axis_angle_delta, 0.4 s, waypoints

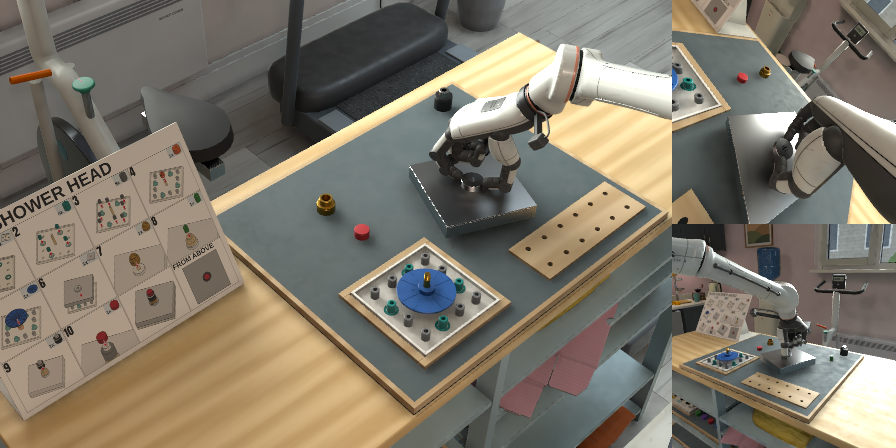R 647 -69 912, 0 -1 -100, 93 38 -1, 18, tips 24 38 154, 25 94 156, 9 62 98, -14 57 88, -30 56 79. Base. Camera -118 938 2008, 54 -48 -69, -67 -75 0

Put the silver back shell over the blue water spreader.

position: -1.7 3.5 5.6; rotation: -0.04 0.58 -0.81 0.5; gripper: 0.3; thumb: 0.1 1.1 -0.4; index: 0.2 -1.0 -0.4; middle: 0.1 0.0 -0.6; ring: -0.1 0.1 -0.6; little: 0.0 0.1 -0.4
base: 0.0 0.0 0.0
